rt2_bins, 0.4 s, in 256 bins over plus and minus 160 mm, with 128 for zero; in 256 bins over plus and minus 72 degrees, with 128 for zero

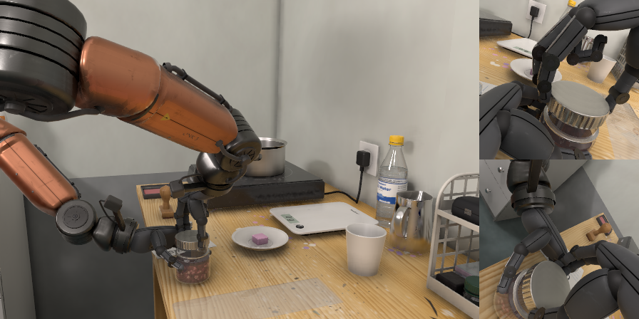R 408 -452 75, 1 0 -100, 49 87 1, 52, tips 13 7 104, 20 72 105, 5 71 105, -8 36 47. L 406 -452 33, -15 -91 -37, -99 17 -1, 54, tips 13 -6 104, 18 -72 105, 3 -73 105, -10 -71 102. Camera -155 -835 362, 87 45 -21, 46 -89 1

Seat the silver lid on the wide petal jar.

0 128 128 130 128 128 128 138 128 128 128 128 128 128 128 128 128 128 128 128 128 128 128 128 128 128 132 128 128 128 128 128 128 128 128 128 128 128 128
